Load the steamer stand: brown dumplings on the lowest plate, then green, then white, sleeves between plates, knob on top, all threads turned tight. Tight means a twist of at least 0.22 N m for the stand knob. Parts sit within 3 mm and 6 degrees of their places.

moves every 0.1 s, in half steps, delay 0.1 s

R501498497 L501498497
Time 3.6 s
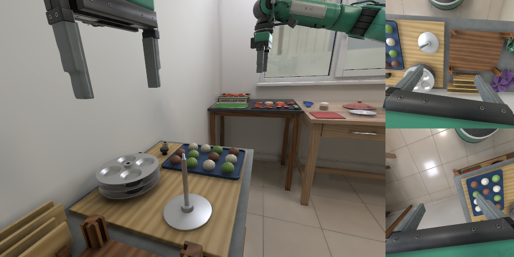C518 R568503431500600500453500412110e660465431 L478504312500600500453500412110e499462221

B503497506
B510491521
L499500498 B519484539
B525479551
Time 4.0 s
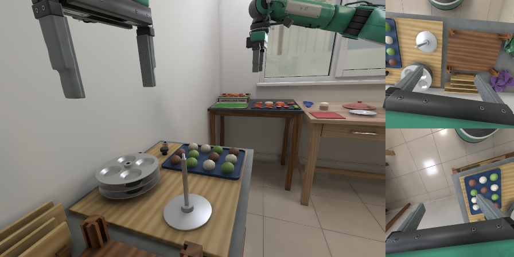C518 R558503431499600500459500409110e648465437 L475503306499600500458500409110e501462218

R496502502 B527477555
B525479550
B518485537
B509493519
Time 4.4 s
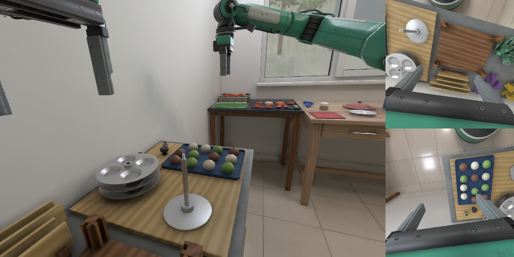C518 R529504431500600500472500404110e619465449 L465504296500600500472500404110e505462211

hold
hold
hold
hold
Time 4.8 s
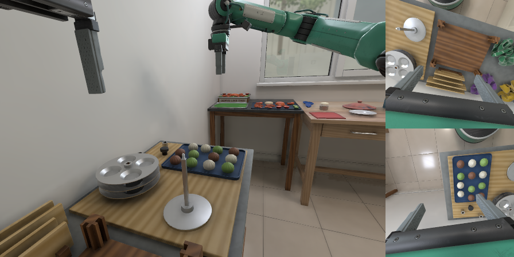C518 R528503430500600500473500404110e618465450 L466503294499600500473500404110e505462210

hold
hold
hold
R492484488499510498460 L498498477
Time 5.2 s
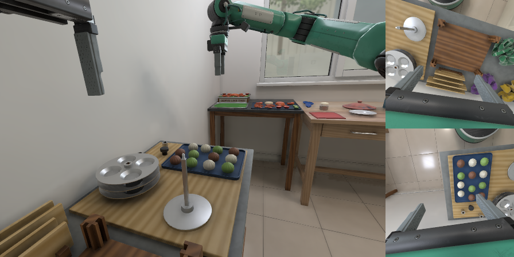C518 R528504430500600500473500404110e617465450 L465504294500600500473500404110e505462211

R479476477499520494460 L492498458
R458496460498526490460 L488500448
R445522450494532487466 L488500455
R440538450494536487500 L493500475
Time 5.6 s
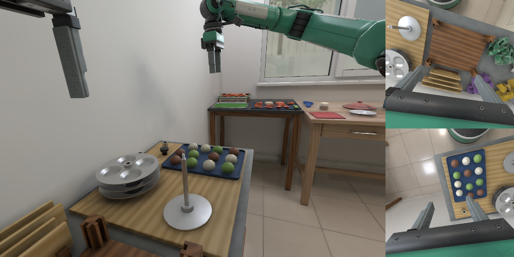C518 R519503423507600497455500411047e606460446 L462504285500600500473500404110e506464204

R442542449493536490500e423488469
R444544448491536491500
R445542450491536491500
R444542448491536491500
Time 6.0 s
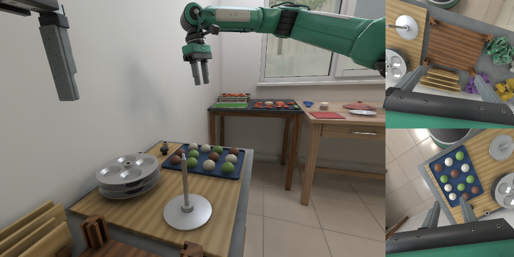C518 R506513413513598488433500426042e590459440 L462504285500600500473500404110e507464203

R442542449491536491500
R441542447490536493500
R442542449489534494500e437520467
R445542450489534494500e439522466
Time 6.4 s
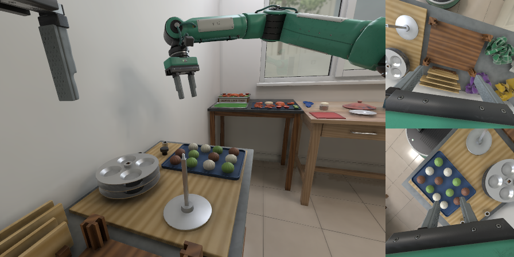C518 R493523402515596477416500446042e576463433 L462504285500600500473500404110e507464203

R445542450489536494500e443526466
R442542449489536496500 L504498498
R442542449488536497500
R442542449486536498500
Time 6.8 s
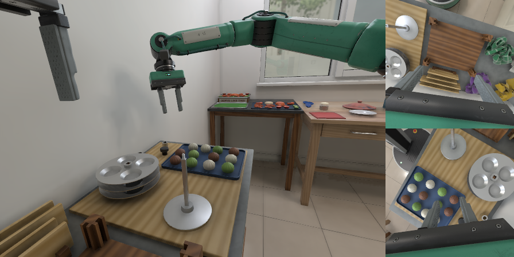C518 R481531393512594467405501468042e568467428 L462504284500600500473500404110e507464203

R442542449487536499500
R443542451488536499500
R445542450487536501500
R444542448487536501500e465536470
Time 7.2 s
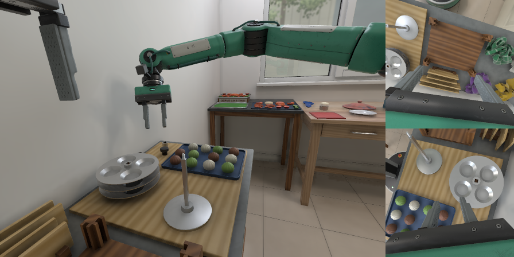C518 R466542381501589454400500498042e557477421 L462504284500600500473500404110e507464203

R443542451487536501500e466536467
R443540451486536504500e466538469
R446540452486534504500
R455532459491528504500
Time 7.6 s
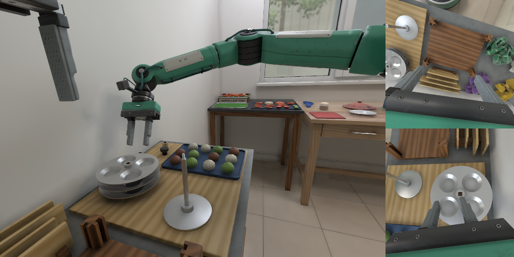C518 R453552370488584447403501524042e550484415 L462504284500600500473500404110e507464203

R467524471493520503500
R485510485495512504500
R498502496
hold
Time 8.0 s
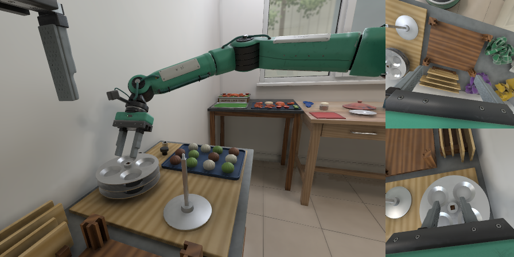C518 R449555366481582446406500533042e548487413 L462504284500600500473500404110e507464203

hold
hold
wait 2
R504496500 L504496498
hold
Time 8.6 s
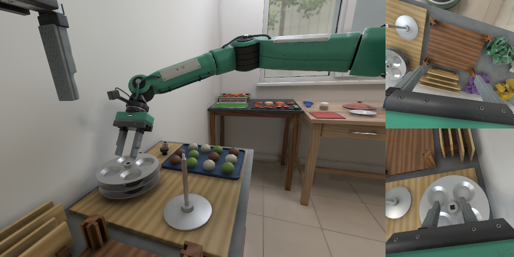C518 R449555366480582446406500533042e549487414 L462504284500600500473500404110e507464203

hold
hold
R500516500
R498532501
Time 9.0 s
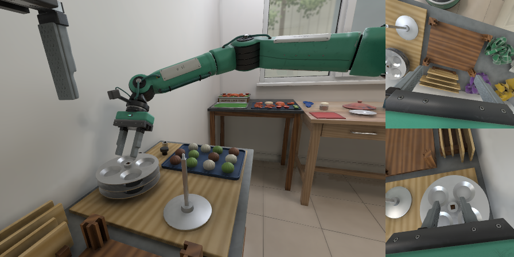C518 R449555366480582446406499533042e549487414 L462504284500600500473500404110e507464203

R498534501
R501524502
R504514500
L504498500
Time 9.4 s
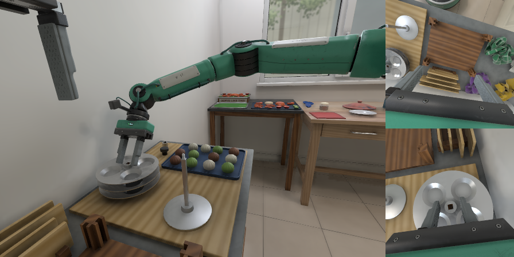C518 R448562367481582446406500533042e548491413 L462504284500600500473500404110e507464203

hold
R502496499500500500460
R502498499500500500460
R502498499500500500466
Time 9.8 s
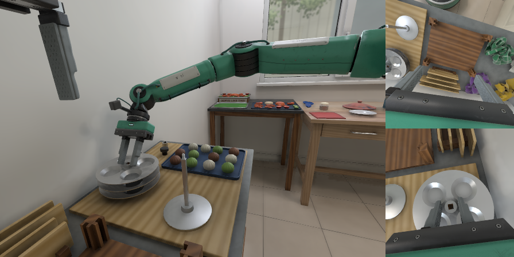C518 R448562367481582446406500533025e548491413 L462504284500600500473500404110e507464203

hold
hold
hold
R503474501
R504446498
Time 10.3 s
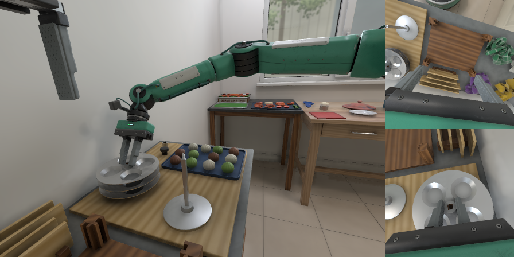C518 R448561367481582446406500533025e548491413 L462504284500600500473500404110e507464203

R512418492500498500500e504454500
R525406487500496500500
R545412473500494500500
R567430459500494500500
